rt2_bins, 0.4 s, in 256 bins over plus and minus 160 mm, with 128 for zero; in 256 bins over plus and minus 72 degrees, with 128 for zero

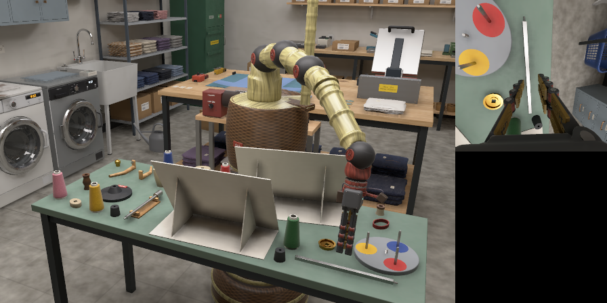R 490 744 88, 22 7 -97, 91 35 23, 34. Base. Camera 1533 1287 805, -66 -67 -35, -71 70 1

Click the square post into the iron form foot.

0 128 128 108 128 128 128 189 128 128 128
